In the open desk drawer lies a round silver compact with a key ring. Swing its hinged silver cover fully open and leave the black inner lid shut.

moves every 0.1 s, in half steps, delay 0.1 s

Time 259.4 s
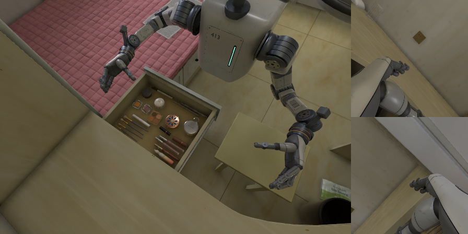C564 R440636353536504407407495464096t515488623i521606624m504606625r487607622l472604602e481649463 L562632273402504482482509598096t515512623i521394624m504394625r487393622l472396602e615672361

hold
R500496500 L500496500
R500484500e500484500 L500484500e500484500
R500470500e501470499 L500470500e499468501
R500458500e500458500 L500458500e500458500
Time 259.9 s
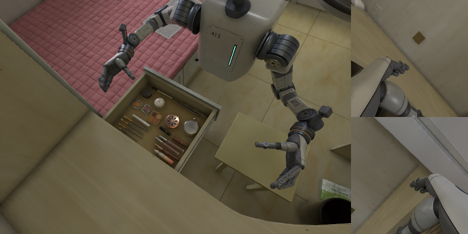C564 R440633353536504407407495464096t515488623i521606624m504606625r487607622l472604602e481647463 L562629273402504482482509598096t515512623i521394624m504394625r487393622l472396602e615670361

R500448500e493448504 L500448500e503456494
R500448500e493448504 L500448500e503456494
R500458500e499456501 L500458500e501458499
R500458500e500458500 L500458500e500458500
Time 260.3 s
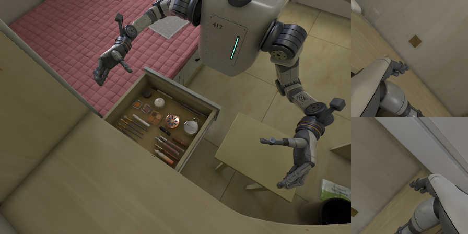C564 R440623353536504407407495464096t515488623i521606624m504606625r487607622l472604602e480637463 L562619273402504482482509598096t515512623i521394624m504394625r487393622l472396602e616661360

R500460500e501462499 L500460500e499460501
R500458500e501460499 L500458500e499458501
R500460500e501460499 L500460500e499458501
R500460500e500458500 L500460500e500458500
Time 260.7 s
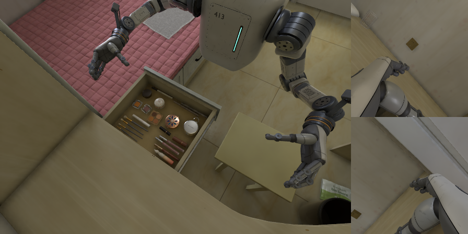C564 R440614353536504407407495464096t515488623i521606624m504606625r487607622l472604602e480628463 L562610273402504482482509598096t515512623i521394624m504394625r487393622l472396602e616652360

R500464500e503464497 L500464500e500460503
R500474500e509476495 L500476500e497464508
L500490500
hold
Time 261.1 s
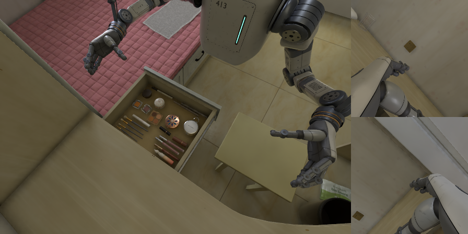C564 R440607353536504407407495464096t515488623i521606624m504606625r487607622l472604602e481620463 L562603273402504481482509598096t515512623i521394624m504394625r487393622l472396602e615643361

R500500500
hold
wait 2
Ri499500500m500491500r500498500
Ri497500500m500470494r500475500l501490505 L500500500
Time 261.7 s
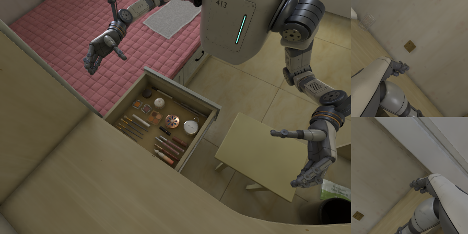C564 R440607353536504407407495464096t515488623i521606624m504606625r487607622l472604602e481620462 L562603273402504482482509598096t515512623i521394624m504394625r487393622l472396602e615643361

Ri495500500m501448474r501445484l504460505
Ri495500500m502450454r502441458l507438483
Rm502471458r502463446l506449456
Rr501488463l503477457
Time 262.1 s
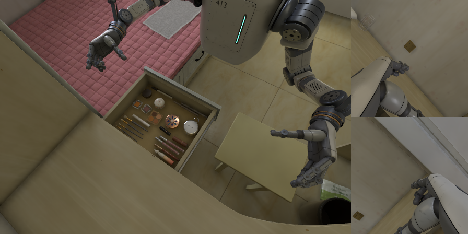C564 R440607353536504407407495464076t515488623i516605624m505553599r488552604l476562606e481620463 L562603273402504482482509598096t515512623i521394624m504394625r487393622l472396602e615643361

Rl500498474
Rm500499498r500501497l500500494
Rm500500499r501500498l501500498
Rl501500498
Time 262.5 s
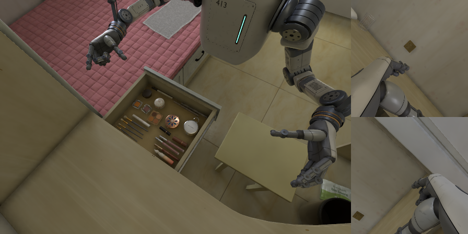C564 R440607353536504407407495464072t515488623i515605624m506543575r490540567l479538562e481620463 L562603273402504482482509598096t515512623i521394624m504394625r487393622l472396602e615643361

Rl501500498
Rt500501501i500498501l500501498
R503502494504500502500t500508502i500491502
R508508485510500505500t500511503i500484504m500500499r499501499l500501499
R516512476514498506500t500505501i500494501m500500499r500501500e457438513
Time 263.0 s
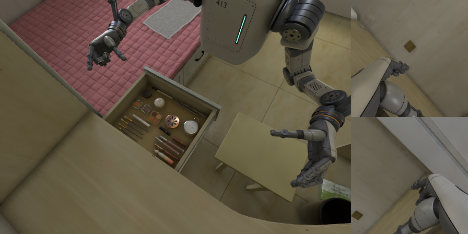C564 R440608352535506407407495464065t515492624i515599625m506544575r491540566l479539559e480619463 L562603273402504482482509598096t515512623i521394624m504394625r487393622l472396602e615643361

R519512474514496506500t500502499m500499500r500500501e470474498
R524516470518496508500t500499499m500500501e489526477
R525522463525498509500t500501500i500499500e493552463
R530524456528500512500t500517502i501482501m500500498r500500498l500500499
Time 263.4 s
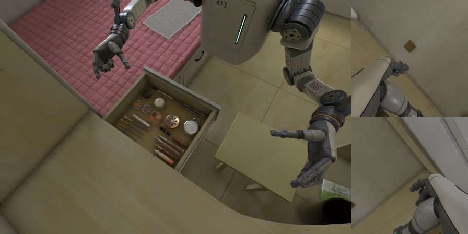C564 R445612346537520409408494461059t515496624i515596626m506543574r490540566l479539559e474614462 L562603273402504482482509598096t515512623i521394624m504394625r487393622l472396602e615643361

R530526456529500514500t500503500i500499500m500500499r499500500l500500501
R534528457529498514500t500511501i500492501m500500498r500501498l500500499
R538528459529496514500t500492498i500510498m500500501r500500501l500500501
R541530459529496514500
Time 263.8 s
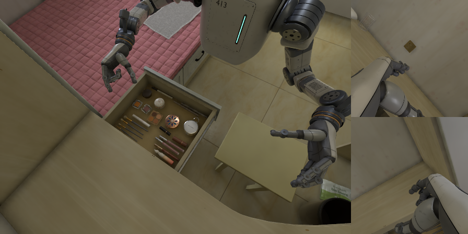C564 R452619337535542417409494458045t515506626i515587627m506544573r490540565l479540559e470623452 L562603273402504482482509598096t515512623i521394624m504394625r487393622l472396602e615643361

R542532460529498514500
R548534463531498512500
R551536466531498512500
R558540471529496514500
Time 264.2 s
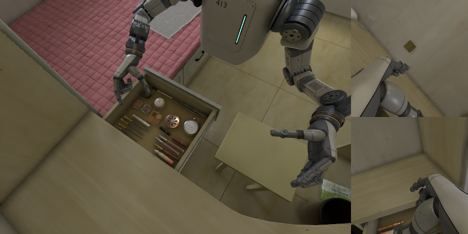C564 R462626329531563429411494455057t515498624i515595625m506543574r490540566l478539560e462625439 L562603273402504482482509598096t515512623i521394624m504394625r487393622l472396602e615643361

R563542474528496512500
R557536482522496509500e499518432
R541524489514496506500e475482458
R533518494510496505500e441436473
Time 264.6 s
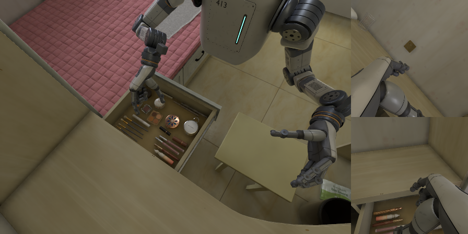C564 R474635325527577442412495452057t515498624i515595625m506543574r490540566l478539560e460631423 L562603273402504482482509598096t515512623i521394624m504394625r487393622l472396602e615643361

R528518498510498505500e430412469
R525520501510500502500e440414463
R524520499510500502500e459434459
R530524500511498503500e472440447
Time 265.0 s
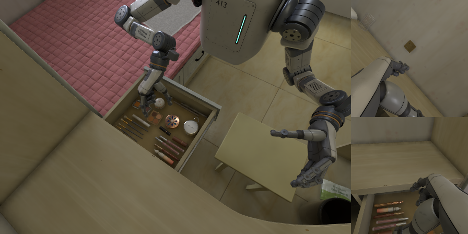C564 R480639325525581448413495452057t515498624i515595625m506543574r490540566l478539560e448616415 L562603273402504482482509598096t515512623i521394624m504394625r487393622l472396602e615643361

R538530500513498505500e481446433
R542536501514498506500e494464426
R547542503515498505500e505482424
R554556507517498506500e517490416
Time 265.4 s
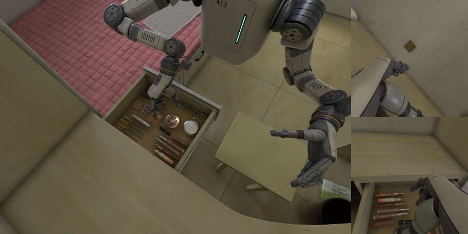C564 R488646326522587455413496450057t515498624i515595625m506543574r490540566l478539560e444605402 L562603273402504482482509598096t515512623i521394624m504394625r487393622l472396602e615643361

R559568513518498508500e528498410
R553572516517498506500e532498418
R540568520514498506500e531498433
R528558518510498505500e526496449
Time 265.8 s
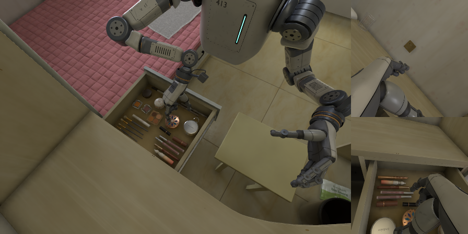C564 R499660329518592466414498449057t515498624i515595625m506543574r490540566l478539560e449604384 L562603273402504482482509598096t515512623i521394624m504394625r487393622l472396602e615643361

R516542515506498503500e518496467
R508522509e509496483
hold
hold
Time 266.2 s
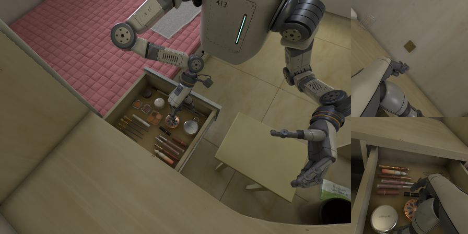C564 R502668332516594469414497448057t515498624i515595625m506543574r490540566l478539560e454604376 L562603273402504482482509598096t515512623i521394624m504394625r487393622l472396602e615643361

R501502499
R512520492501500499500e513504482
R523538484e528508466
R528546480e534514463
R526548481e535516467
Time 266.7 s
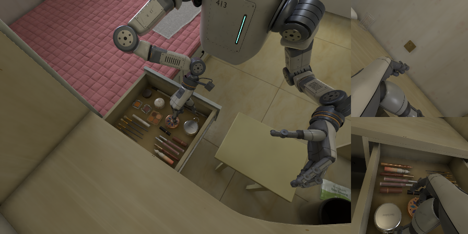C564 R504672330516594470414498448057t515498624i515595625m506543574r490540566l478539560e457605372 L562603273402504482482509598096t515512623i521394624m504394625r487393622l472396602e615643361

R520546484e534514471
R517544486e530514477
R513540491e526512481
R509532495e522508485
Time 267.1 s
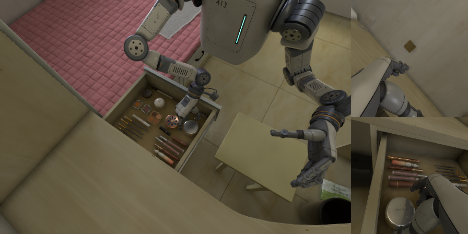C564 R509682326516594470414498448057t515498624i515595625m506543574r490540566l478539560e464608366 L562603273402504482482509598096t515512623i521394624m504394625r487393622l472396602e615643361

R506526497e517506489
R503520497e512504492
Re504500496
R500502500
